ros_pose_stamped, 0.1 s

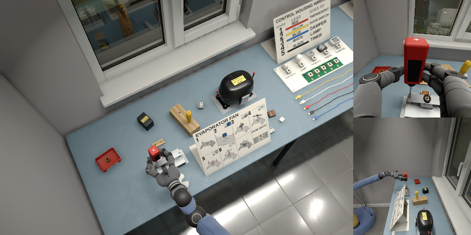R 453 -804 239, 53 -79 -31, -83 -56 0, 35, tips 0 -27 175, 15 30 178, -15 30 178. Base. Camera 272 -321 1642, 6 -44 -89, -100 -4 -4
pose: {position: {x: 0.4530, y: -0.8042, z: 0.2389}, orientation: {x: 0.714, y: -0.381, z: 0.518, w: 0.277}}
gripper: {position: 0.0352}
thumb: {thumb_x: 0.0000, thumb_y: -0.0273, thumb_z: 0.1751}
index: {index_x: 0.0152, index_y: 0.0303, index_z: 0.1784}
middle: {middle_x: -0.0152, middle_y: 0.0305, middle_z: 0.1781}
base: {forward: 0.0000, left: 0.0000, turn_left: 0.000}

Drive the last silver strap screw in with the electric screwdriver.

pose: {position: {x: 0.4524, y: -0.8044, z: 0.2344}, orientation: {x: 0.716, y: -0.382, z: 0.515, w: 0.276}}
gripper: {position: 0.0206}
thumb: {thumb_x: 0.0000, thumb_y: 0.0011, thumb_z: 0.1627}
index: {index_x: 0.0152, index_y: 0.0044, index_z: 0.1695}
middle: {middle_x: -0.0152, middle_y: 0.0055, middle_z: 0.1693}
